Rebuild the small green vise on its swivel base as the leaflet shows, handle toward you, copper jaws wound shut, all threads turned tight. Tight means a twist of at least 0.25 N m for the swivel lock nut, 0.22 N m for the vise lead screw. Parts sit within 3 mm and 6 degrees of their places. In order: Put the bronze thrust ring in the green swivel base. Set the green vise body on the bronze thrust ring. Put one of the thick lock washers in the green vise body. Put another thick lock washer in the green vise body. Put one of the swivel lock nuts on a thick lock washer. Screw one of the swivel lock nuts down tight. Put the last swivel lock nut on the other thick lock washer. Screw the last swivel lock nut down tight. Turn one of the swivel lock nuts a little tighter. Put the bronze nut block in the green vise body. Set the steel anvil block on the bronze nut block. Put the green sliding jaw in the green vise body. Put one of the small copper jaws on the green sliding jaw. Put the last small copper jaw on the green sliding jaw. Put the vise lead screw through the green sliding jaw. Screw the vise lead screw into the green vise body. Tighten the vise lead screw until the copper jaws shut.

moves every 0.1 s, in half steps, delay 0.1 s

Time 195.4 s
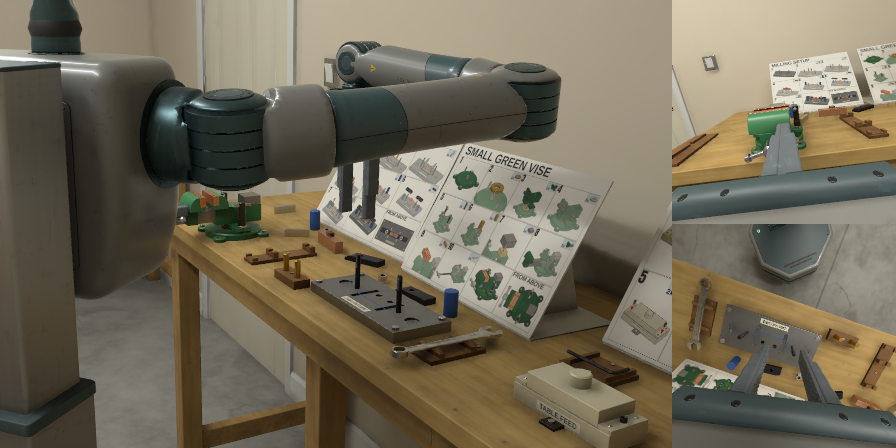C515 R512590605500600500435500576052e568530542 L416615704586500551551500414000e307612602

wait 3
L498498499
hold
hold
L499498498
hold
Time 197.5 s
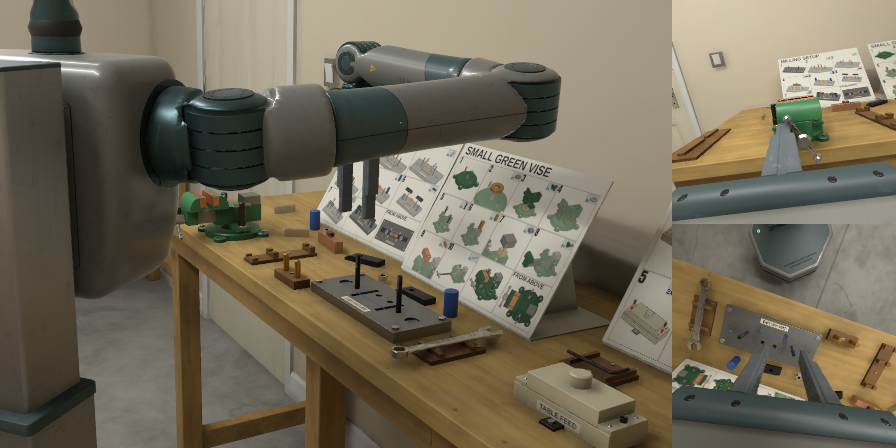C515 R512590605500600500435500576052e568530542 L410616715586500551551500414000e312611606

L546538424
L531574449
L508590491
L484588532
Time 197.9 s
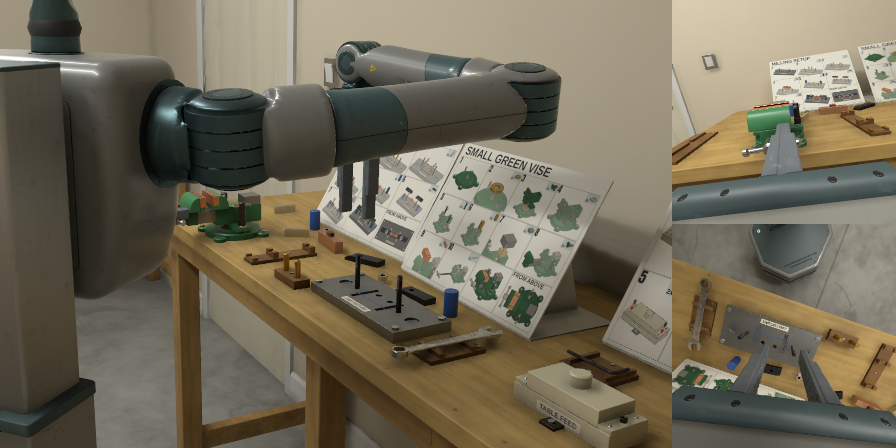C515 R512589605500600500435500576052e568530542 L417618704586500551551500414000e309614600

L463552565
L447520589
L440488601
L442452605
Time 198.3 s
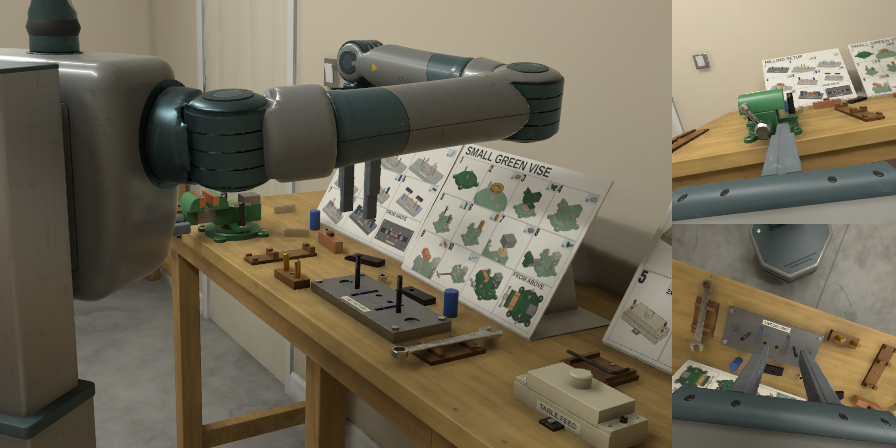C515 R513589603500600501435499576052e568530542 L418625704589497545545502411000e319620600

L496514514498500499500 B500500500
hold
R495500506
hold
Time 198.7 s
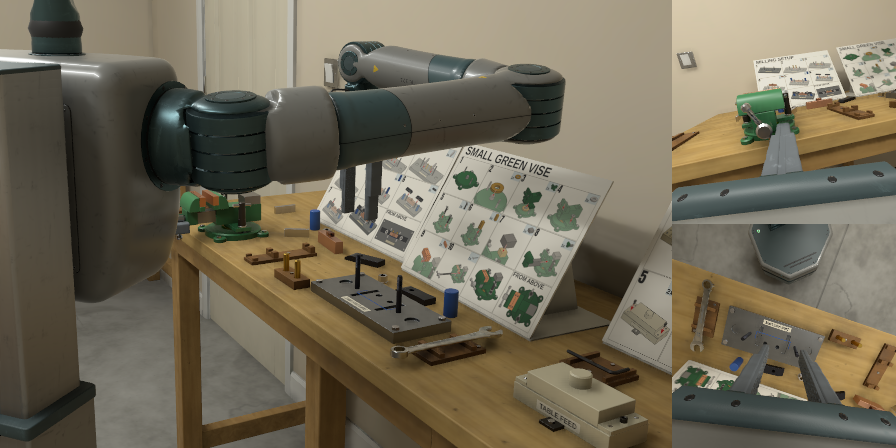C515 R513589604500600500436500576052e568530542 L417625704593497538538502407000e320618602

hold
L486508510493476506500
L478504502490466509500
L464500490490466509500
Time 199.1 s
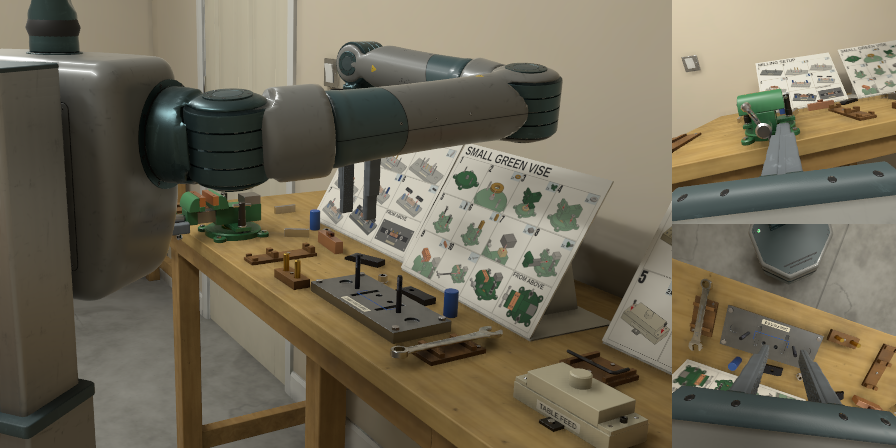C515 R513590604500600500435500576052e568531542 L418625704591496541541502409000e320620601

L446494479492474507500
L435486484
L441480497
L453484516
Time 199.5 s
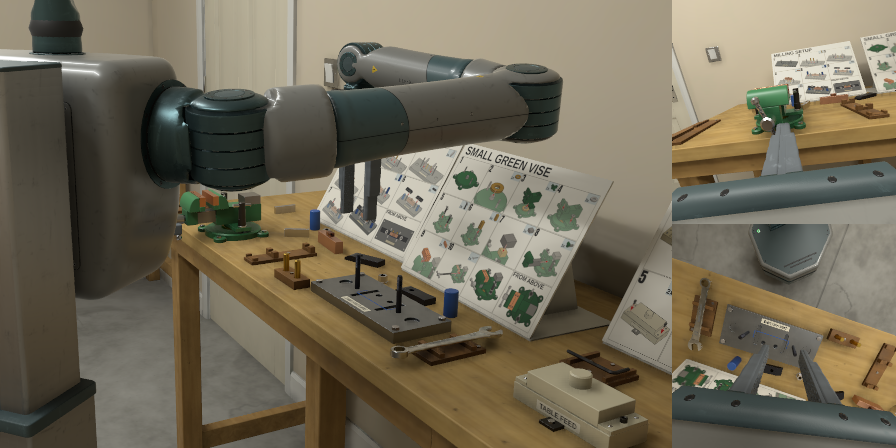C515 R512590605500600500435500576052e568530541 L411625703584502554554500416000e308617595

L467488529
L479492527
hold
hold
